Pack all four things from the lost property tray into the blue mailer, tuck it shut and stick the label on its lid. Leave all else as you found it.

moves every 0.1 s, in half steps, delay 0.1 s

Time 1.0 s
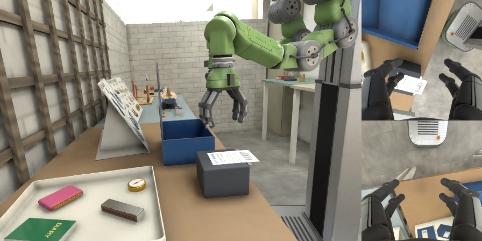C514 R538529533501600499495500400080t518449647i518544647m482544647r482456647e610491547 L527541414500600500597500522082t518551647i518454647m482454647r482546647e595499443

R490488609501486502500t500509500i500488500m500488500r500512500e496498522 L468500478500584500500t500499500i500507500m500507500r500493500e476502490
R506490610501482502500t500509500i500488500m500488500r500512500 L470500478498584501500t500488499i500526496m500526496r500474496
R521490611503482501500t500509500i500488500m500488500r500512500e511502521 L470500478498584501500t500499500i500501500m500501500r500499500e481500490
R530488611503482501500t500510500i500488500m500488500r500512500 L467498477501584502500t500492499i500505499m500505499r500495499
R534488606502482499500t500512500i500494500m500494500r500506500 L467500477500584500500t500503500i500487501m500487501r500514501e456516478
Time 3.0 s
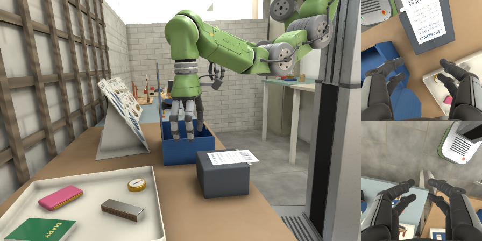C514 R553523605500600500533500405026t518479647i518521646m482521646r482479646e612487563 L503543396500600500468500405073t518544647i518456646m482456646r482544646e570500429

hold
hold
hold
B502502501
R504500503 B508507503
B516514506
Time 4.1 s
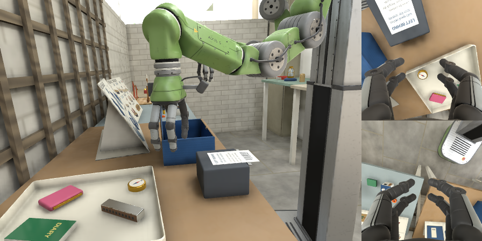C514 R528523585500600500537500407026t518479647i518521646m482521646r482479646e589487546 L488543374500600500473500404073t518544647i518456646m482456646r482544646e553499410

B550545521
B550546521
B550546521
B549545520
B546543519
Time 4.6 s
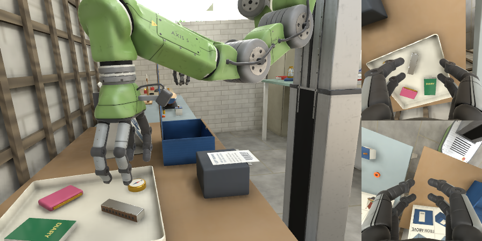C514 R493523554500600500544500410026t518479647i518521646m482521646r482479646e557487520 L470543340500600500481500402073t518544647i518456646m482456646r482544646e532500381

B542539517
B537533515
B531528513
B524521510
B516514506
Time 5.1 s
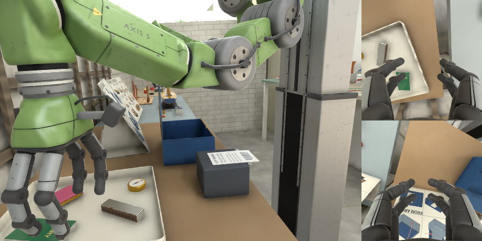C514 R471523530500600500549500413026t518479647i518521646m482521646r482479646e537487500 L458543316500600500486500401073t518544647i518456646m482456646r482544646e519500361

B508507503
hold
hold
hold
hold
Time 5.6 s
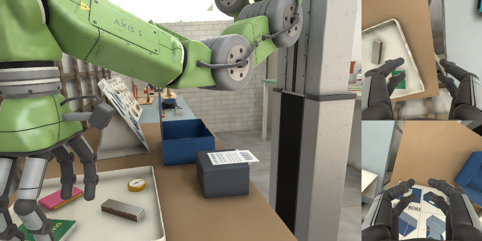C514 R469523529500600500550500413026t518479647i518521646m482521646r482479646e535487498 L458542314500600500486500401073t518544647i518456646m482456646r482544646e518500358

hold
hold
hold
hold
hold
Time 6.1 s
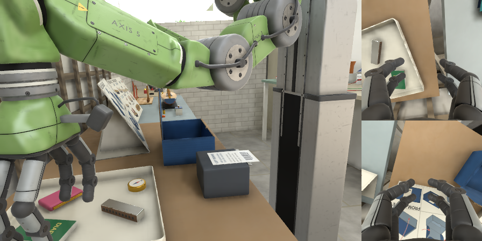C514 R469523528500600500550500413026t518479647i518521646m482521646r482479646e534487498 L457543314500600500486500401073t518544647i518456646m482456646r482544646e517500358

L486500521
L464504542
L442508565500502500500
L428512581
L420514592500502500500
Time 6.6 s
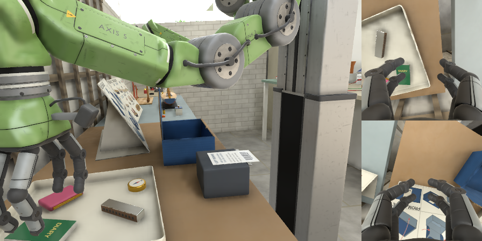C514 R469523528500600500550500413026t518479647i518521646m482521646r482479646e534487498 L446545326500600500486500401073t518544647i518456646m482456646r482544646e512498363

L420514592
L427526584499502503500
L439540573
L464550544501502502500
L488550516
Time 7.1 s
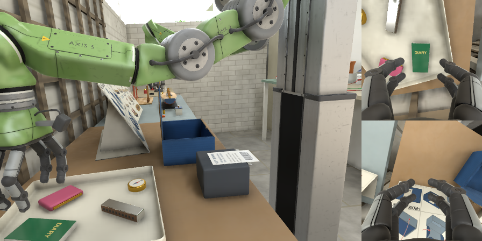C514 R469523529500600500550500413026t518479647i518521646m482521646r482479646e534487498 L428553346501600500484500401073t518544647i518456646m482456646r482544646e501495371

L500534500
hold
L504498498
hold
hold
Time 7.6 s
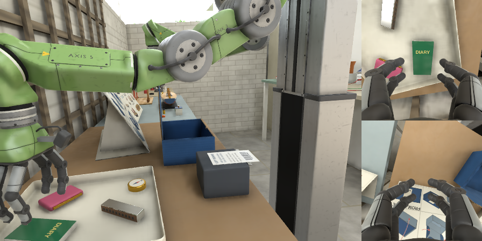C514 R469523528500600500550500413026t518479647i518521646m482521646r482479646e534487498 L428558346500600500484500401073t518544647i518456646m482456646r482544646e502496371

hold
hold
L504498500
hold
hold
hold
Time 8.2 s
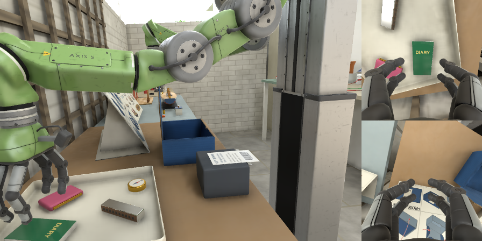C514 R469523528500600500550500413026t518479647i518521646m482521646r482479646e534487498 L428558345500600500484500401073t518544647i518456646m482456646r482544646e502496371

L500510500
L499524498
L499534498
L499538498
L500540500
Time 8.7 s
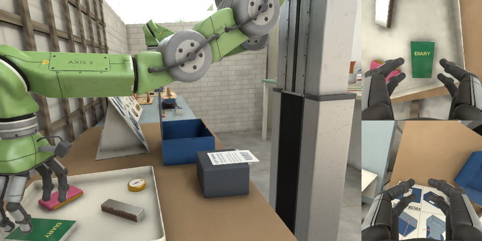C514 R469523528500600500550500413026t518479647i518521646m482521646r482479646e534487498 L428565345500600500484500401073t518544647i518456646m482456646r482544646e501496370

L502536499
L503534501
L502528499
L503516501
hold
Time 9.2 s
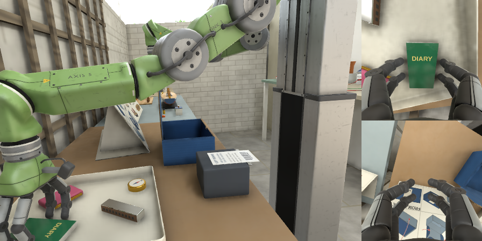C514 R469523529500600500550500413026t518479647i518521646m482521646r482479646e534487498 L428573345500600500484500401073t518544647i518456646m482456646r482544646e499495370

hold
L503502501
hold
hold
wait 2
Lr500501500
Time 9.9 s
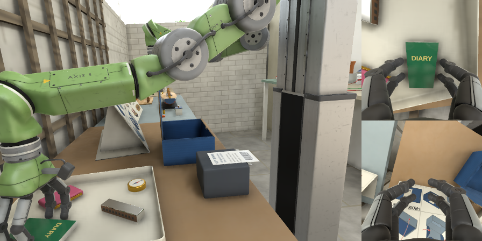C514 R469523529500600500550500413026t518479647i518521646m482521646r482479646e534487498 L427573345500600500484500401073t518544647i518456646m482455646r482544646e499495370

Lt500498500i500502500m500502500r500498500
Lt500495500i500505500m500505500r500495500
hold
Lt500495500i500505500m500505500r500495500
Lt500495500i500505500m500505500r500495500
Lt500495500i500505500m500505500r500495500
Lt500495500i500505500m500505500r500495500
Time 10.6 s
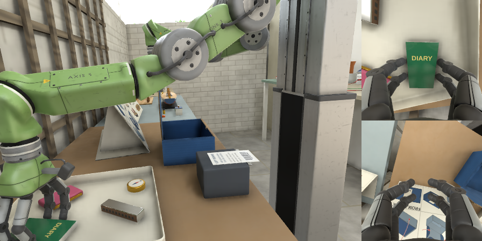C514 R469523529500600500550500413026t518479647i518521646m482521646r482479646e534487498 L427573345500600500484500401061t518537647i518460646m482461646r482539646e499495370

Lt500495500i500505500m500505500r500495500
Lt500501500i500500501m500500501r500495500
Lt500498499i500503500m500503500r500497500
Lt500493499i500511499m500511499r500491499
Lt500487498i500518497m500518497r500484497
L505500502t500486497i500521496m500521496r500481496
L505482502i500520496m500520496
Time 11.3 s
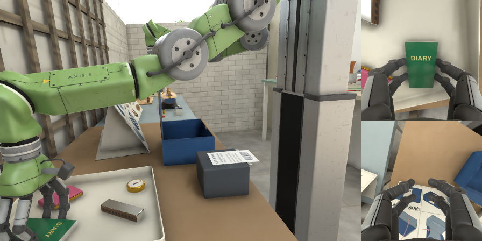C514 R469523529500600500550500413026t518479647i518521646m482521646r482479646e534487498 L427573345500600500484500401055t518534647i518463646m482464646r482535646e499495370

L504456500m500519496
L503422501
L512398505
L538400520
L572420537
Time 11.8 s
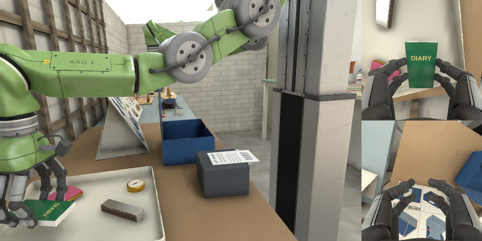C514 R469523528500600500550500413026t518479647i518521646m482521646r482479646e534487498 L429556346499600500484500401055t518534646i518463646m482464646r482535646e504497372

L599452549e576550532
L609478555
L613494560
L613498560
L615500559
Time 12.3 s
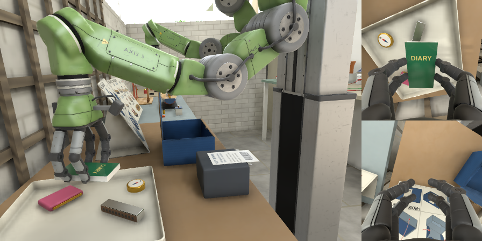C514 R469523529500600500550500413026t518479647i518521646m482521646r482479646e534487498 L455547360499600499484499401055t518534646i518463646m482464646r482535646e529509382

L613502560
L614502561501498497500
L613500564501496497500
L611500563501494497500
L610502566504490498500
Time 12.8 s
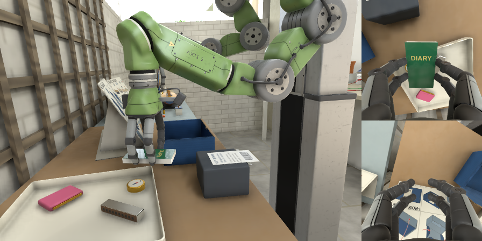C514 R469523529500600500550500413026t518479647i518521646m482521646r482479646e534487498 L484547376499600499486499401055t518534646i518463646m482464646r482535646e559511391

L603502574504488498500
L593500584501488497500
L570500601501490497500
L547502613502490499500
L523502624504490498500
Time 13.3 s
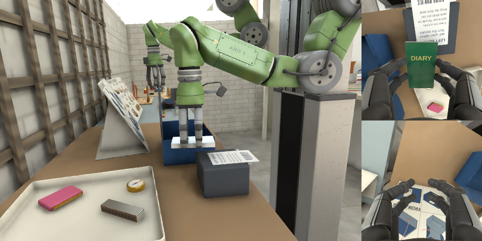C514 R469523529500600500550500413026t518479647i518521646m482521646r482479646e534487498 L506547398499600499495499400055t518534646i518463646m482464646r482535646e580506387

L506502626504492498500
L493500626504494498500
L485500628504494498500
L480498628502492499500
L479498627503492501500
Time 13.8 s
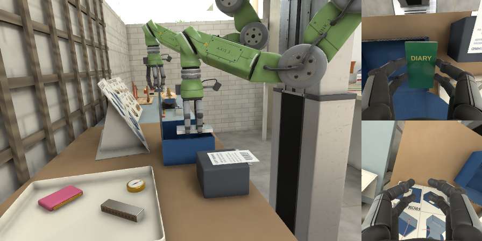C514 R469523528500600500550500413026t518479647i518521646m482521646r482479646e534487498 L505548431500600499502499400055t518534646i518463646m482464646r482535646e564503389

L480498624503494501500
L482500616503494501500
L487506591503494501500
Re500502500 L492516561e475486534
L495514530
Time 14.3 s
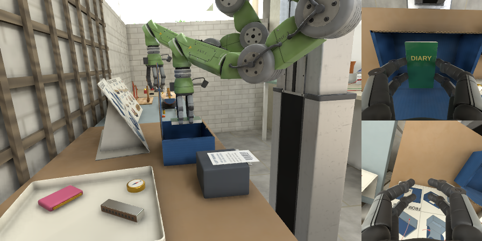C514 R469523529500600500550500413026t518479647i518521646m482521646r482479646e534487498 L500549459500600499508499400055t518534646i518463646m482464646r482535646e550501403

hold
hold
hold
L499518498503500501500
L496540500
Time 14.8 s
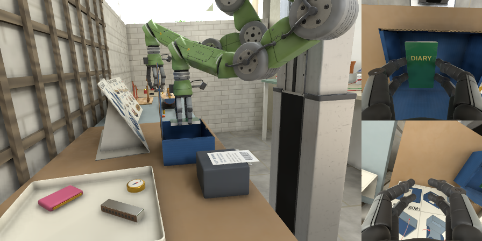C514 R469523529500600500550500413026t518479647i518521646m482521646r482479646e534487498 L500550461500600500508500400055t518534646i518463646m482464646r482535646e550501404

L495562498
L499572498
L504568498
L504556498
L504542498
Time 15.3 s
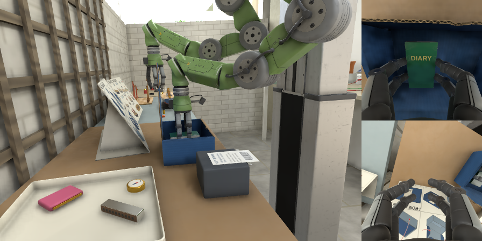C514 R469523529500600500550500413026t518479647i518521646m482521646r482479646e534487498 L499567461500600500508500400055t518534646i518463646m482464646r482535646e550507403

L504532498
L502518499
hold
hold
Lt500490498i500514497m500514497r500486497
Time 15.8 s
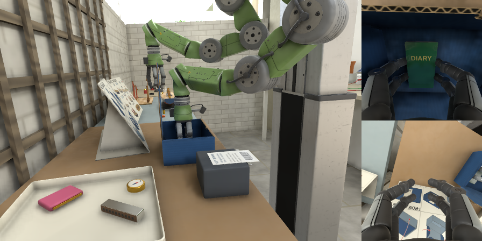C514 R469523529500600500550500413026t518479647i518521646m482521646r482479646e534487498 L499573461500600500508500400057t518535647i518462646m482463647r482535646e550508403

Lt500497500i500505500m500505500r500495500
Lt500501500i500499500m500499500r500501500
Lt500501500i500499500m500499500
Lt500502500i500498500m500498500r500502500
Lt500502500i500498500m500498500r500503500
Lt500507500i500495500m500495500r500506500
Lt500507500i500492500m500493500r500509500
Li500492500m500492500r500509500
Li500493500m500493500r500508500
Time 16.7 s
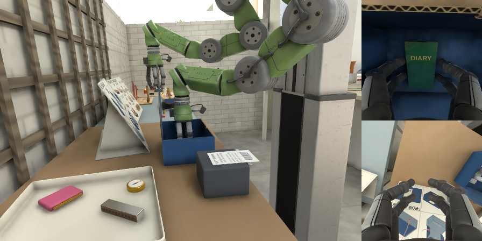C514 R469523529500600500550500413026t518479647i518521646m482521646r482479646e534487498 L499573461500600500508500400072t518543647i518455646m482456647r482542646e550508403

L504496498
L504474498i500499500r500504501
L502446499i500503500m500502500r500499501
L502416499i500505500m500504500r500497500
L502400492r500496500
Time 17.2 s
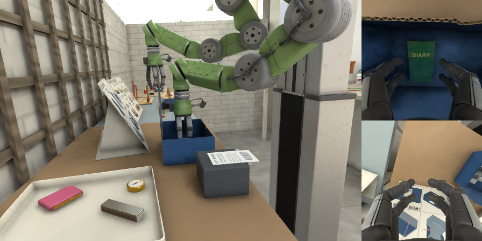C514 R469523529500600500550500413026t518479647i518521646m482521646r482479646e534487498 L499563461499600501508501400074t518543647i518454646m482454647r482546647e550505403

L512406464500498500500
L523430429499494498500
L532462399499492498500m500501500
L538486380499490498500e569502429
L540498375499490498500e579504431
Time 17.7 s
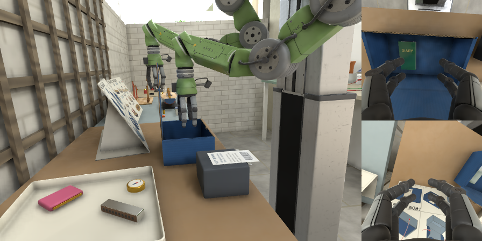C514 R469523529500600500550500413026t518479647i518521646m482521646r482479646e534487498 L505547442499600501513501401072t518544647i518456646m482456647r482544647e561500391

L541502374499490498500e586504441
Re500498500 L541500376497490499500e587514456
L540502375497490499500e589524475
Re500500500 L534500373497488499500e585522502
L525502373497488499500e570518533
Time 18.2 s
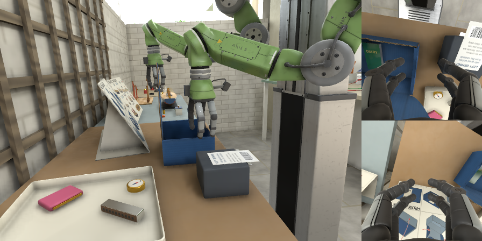C514 R469523529500600500550500413026t518479647i518521646m482521646r482479646e534488498 L515547409500600502522502403072t518544647i518456646m482456647r482544647e585504382

Re500500500 L498500377497486499500e529518559
L468502381497482499500e480514565
L432502402497474499500
L402502427497468499500
L382500452496468500500
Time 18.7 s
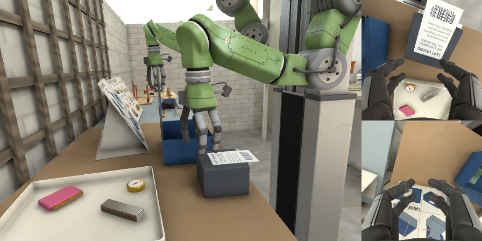C514 R469523529500600500550500413026t518479647i518521646m482521646r482479646e534488498 L503548383500600502541502409071t518544647i518456646m482456647r482544647e576507393

L374498472496472502500
L372498485498474501500
L370498490499476503500
L372498493499476503500
L372496493499476503500
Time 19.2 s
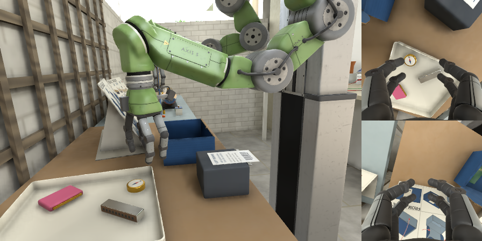C514 R469523528500600500550500413026t518479647i518521646m482521646r482479646e534488498 L470548378501600501561500421071t518544647i518456646m482456647r482544647e543505388

L371496492499474503500
L370498490499474503500
L373498491499476503500
L374500493500476504500
L383514492500478504500
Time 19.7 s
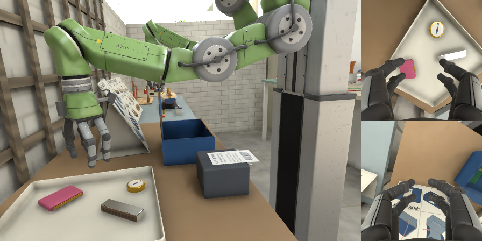C514 R469523529500600500550500413026t518479647i518521646m482521646r482479646e534488498 L436548376501600501577500436071t518544647i518456646m482456647r482544647e512495385

L399530493498480505500
L439544496
L478546498
L499532498
hold
